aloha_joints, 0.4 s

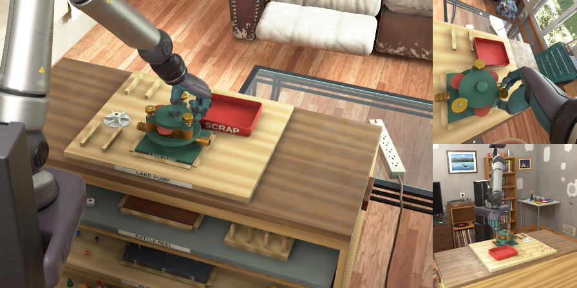R joints 13 28 -24 112 -2 13 26, 470 -271 134, -6 9 -99, 57 -81 -11, 30, tips 16 24 124, 24 70 126, 7 69 126, -10 40 66, -21 39 60. Torso joints 787. Camera -941 -431 1107, 80 5 -60, 9 -100 3
[0.221, 0.485, -0.414, 1.960, -0.032, 0.221, 0.447, 0.32, 0.016, 0.024, 0.124, 0.024, 0.070, 0.126, 0.007, 0.069, 0.126, -0.010, 0.040, 0.066, -0.021, 0.039, 0.060, 0.787]

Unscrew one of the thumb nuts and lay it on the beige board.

[-0.233, 0.767, -0.899, 1.761, 0.068, 0.723, 1.332, 0.32, 0.015, 0.024, 0.124, 0.024, 0.070, 0.126, 0.007, 0.069, 0.126, -0.010, 0.040, 0.066, -0.021, 0.039, 0.060, 0.786]
